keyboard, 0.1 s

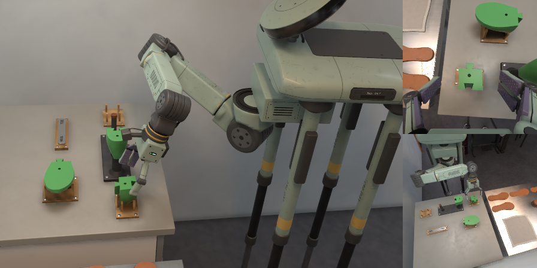R -100 970 1130, -41 91 -10, -24 0 97, 112. Base. Camera 1072, 5 58 81, 100 -9 0

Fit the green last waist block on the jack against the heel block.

> a1 f1 x40
